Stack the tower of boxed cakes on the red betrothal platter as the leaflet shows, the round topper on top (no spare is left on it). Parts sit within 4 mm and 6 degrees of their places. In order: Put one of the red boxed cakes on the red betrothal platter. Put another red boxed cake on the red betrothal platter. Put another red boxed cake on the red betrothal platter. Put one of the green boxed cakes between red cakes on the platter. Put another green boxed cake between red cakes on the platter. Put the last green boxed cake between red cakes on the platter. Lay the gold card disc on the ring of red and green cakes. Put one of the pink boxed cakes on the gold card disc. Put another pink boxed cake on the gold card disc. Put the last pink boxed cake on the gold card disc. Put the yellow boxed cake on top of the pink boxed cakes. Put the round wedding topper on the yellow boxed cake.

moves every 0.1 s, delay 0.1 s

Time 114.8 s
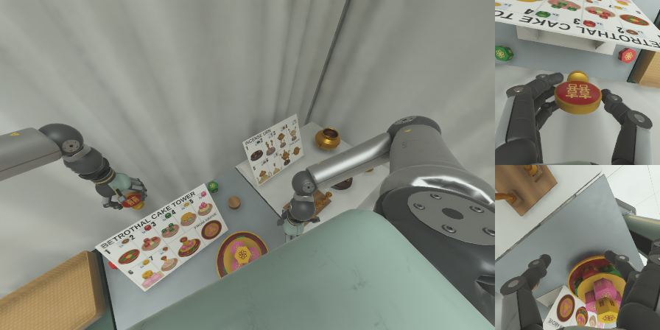C552 R544679301500600499512499401083t500449645i523603629m500549647r477602629e606571327 L396643324499600500425500434067t500544645i523470646m500459647r477470646e374544257

L564478504500501499500e523482526
L564489499499501499500e525485526
L564495495e526490526
L562498491500501500500e524497524
L561500486500502499500e523501522
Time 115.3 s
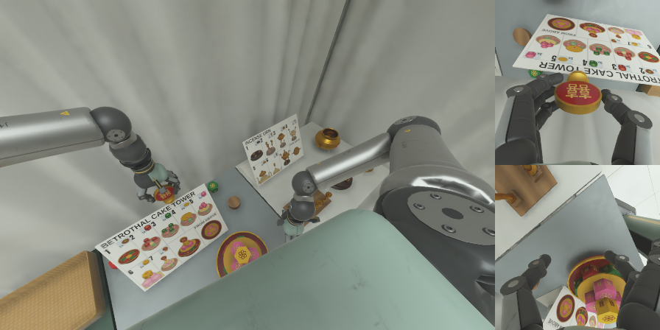C552 R544679301500600499512499401083t500449645i523603629m500549647r477602629e605571327 L431635324499600500424499435067t500544645i523470646m500459647r477470646e386534270

L561500481500502499500e525502522
L559499477e526503521
L557501473501501500500e532495521
L555505469e534492520
L553513465500501499500e536505521
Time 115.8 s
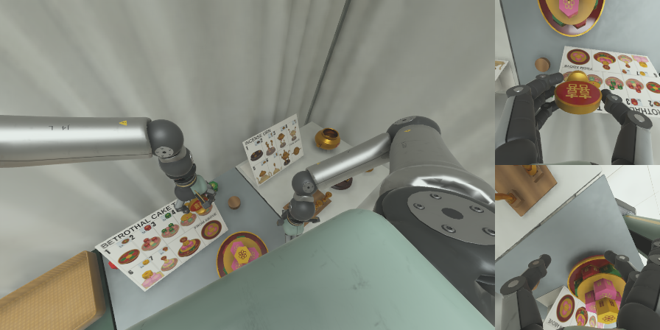C552 R544679301500600499512499401083t500449645i523603629m500549647r477602629e605571327 L463636312499600500422500437067t500544645i523470646m500459647r477470646e401533282

L552521462499502499500e537518522
L549529459e542526522
L546534458
L540531461501501499500
L531525467501501500500e532531510
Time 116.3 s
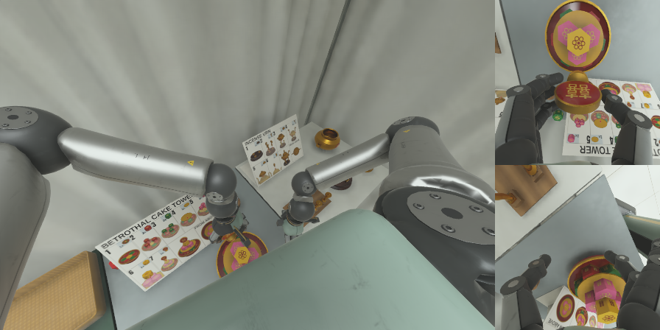C552 R544679301500600499512499401083t500449645i523603629m500549647r477602629e605572327 L490651291500600500421500439067t500544645i523470646m500459647r477470646e423543294

L519516477500501500500e521524505
L510508487
hold
L499500498
hold
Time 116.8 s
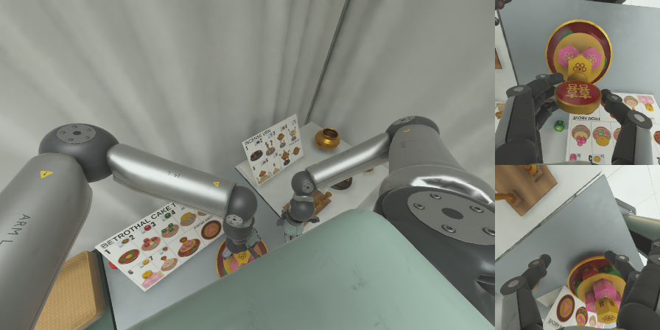C552 R544679301500600499512499401083t500449645i523603629m500549647r477602629e605571327 L498657283500600500420500440067t500544645i523470646m500459647r477470646e433553296

hold
hold
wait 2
L499500499
hold
hold
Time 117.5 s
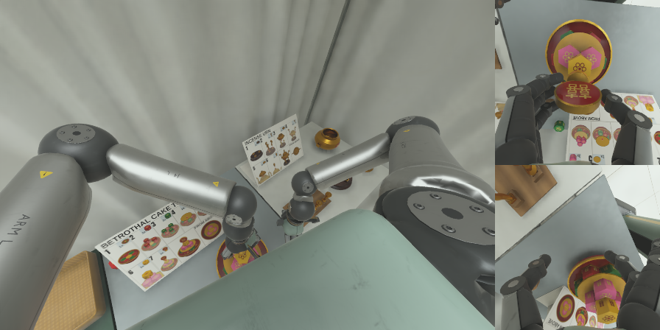C552 R544679301500600499512499401083t500449645i523603629m500549647r477602629e605571327 L498657283500600500420500440067t500544645i523470646m500459647r477470646e433553296

L499499498
hold
L500499497
L501499495
L502501492
L502505491500501500500
L501509493
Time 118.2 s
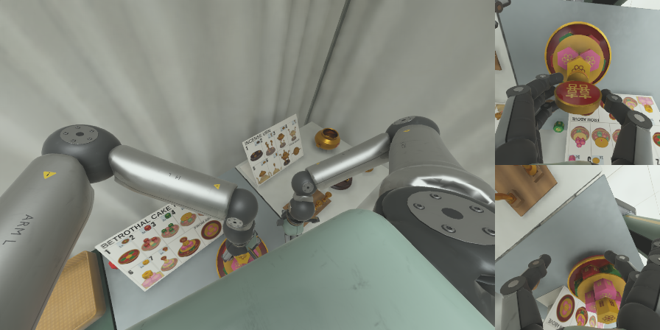C552 R544679301500600499512499401083t500449645i523603629m500549647r477602629e605571327 L498657281500600500420500440067t500544645i523470646m500459647r477470646e434553296

L500513496
L500514498
L500513498
L499511498
L499507499
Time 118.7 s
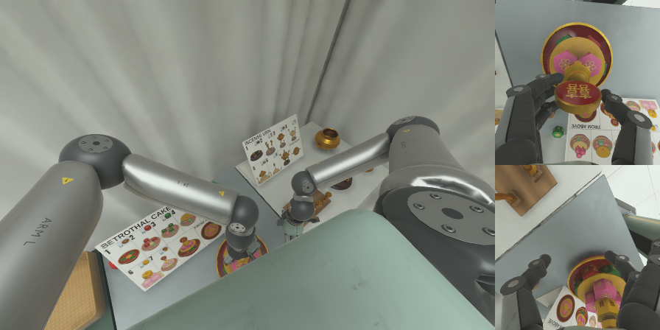C552 R544679301500600499512499401083t500449645i523603629m500549647r477602629e605571327 L499664280500600500420499440067t500544645i523470646m500459647r477470646e436558296

L499504499
hold
L500500498
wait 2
Lt500496500m500506499
L499500499t500499500m500501500
Lt500501500i500499500m500499500r500499500
hold
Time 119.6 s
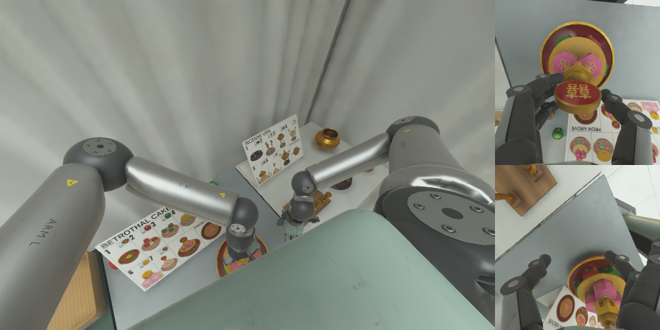C552 R544679301500600499512499401083t500449645i523603629m500549647r477602629e605571327 L499666280500600500420500440068t500544645i523470646m500459647r477470646e436560296

Lt500502500i500498500m500499500r500498500
Li500498500r500498500
Lt500506500i500494500m500495500r500494500
L500499498t500508500i500487501m500492500r500487501
L500496498t500510500i500481501m500490500r500481501
L500492498t500511500i500481501m500489500r500481501
L499482499t500508500i500487500m500493500r500487500
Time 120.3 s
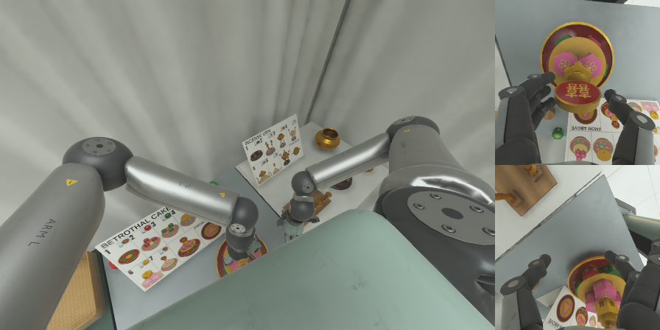C552 R544679301500600499512499401083t500449645i523603629m500549647r477602629e605571327 L499665280500600500420500440087t500553645i523455647m500449647r477455647e436560296

L499472499t500504500m500497500e496479501
L499465500t500501500e495474501
L496466501501501500500t500498500m500501500e492475499
L486475505500504500500
L473485510500507500500
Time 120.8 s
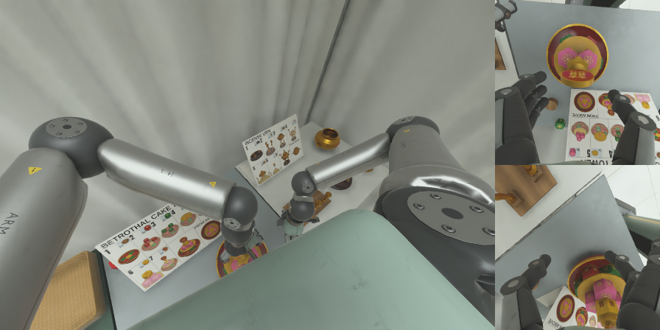C552 R544679301500600499512499401083t500449645i523603629m500549647r477602629e604571327 L497650281500600500419500441095t500557645i523446647m500444647r477446647e433549296

L458494517500510500500
L447502523500513500500
L443512524499515500500
L443520525500515500500e453502478
L450524522500513500500e464504481
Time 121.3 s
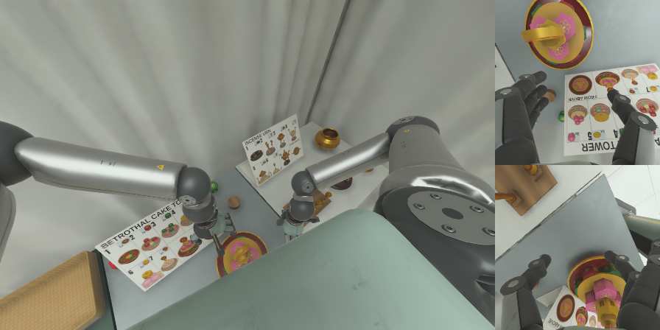C552 R544679301500600499512499401083t500449645i523603629m500549647r477602629e605571327 L469653294500600500407500463094t500557645i523446647m500445647r477446647e405545287

L459523518500511500500
L473517511500508500500
L486509504501504500500
L494503501
hold
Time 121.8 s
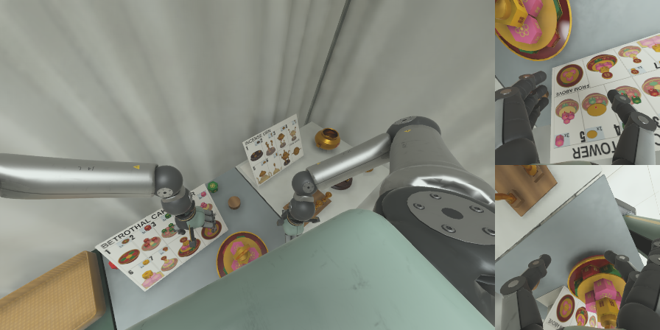C552 R544679301500600499512499401083t500449645i523603629m500549647r477602629e605571327 L456661300501600500403501475094t500557645i523446647m500445647r477445647e397547282

hold
hold
hold
hold
hold
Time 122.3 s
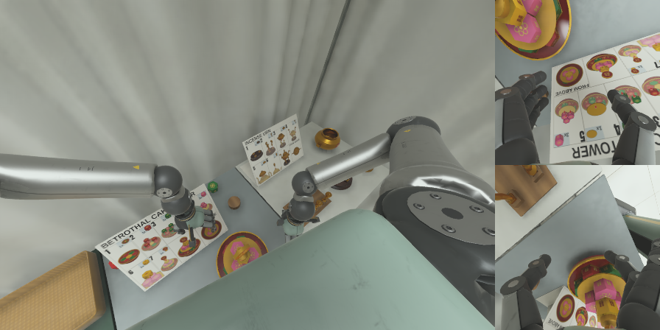C552 R544679301500600499512499401083t500449645i523603629m500549647r477602629e605571327 L456661300500600500403501475094t500557645i523446647m500445647r477445647e397548281

hold
hold
hold
hold
hold
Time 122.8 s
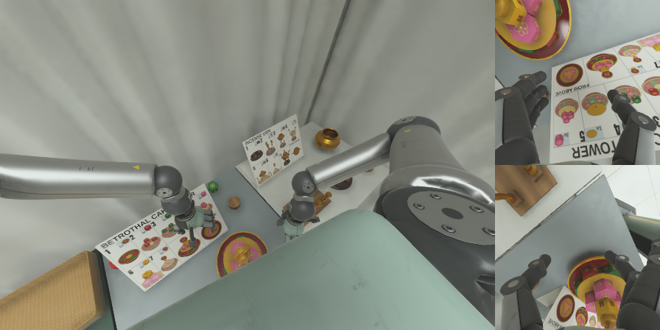C552 R544679301500600499512499401083t500449645i523603629m500549647r477602629e605571327 L456661300500600500403501475094t500557645i523446647m500445647r477445647e397548282

done
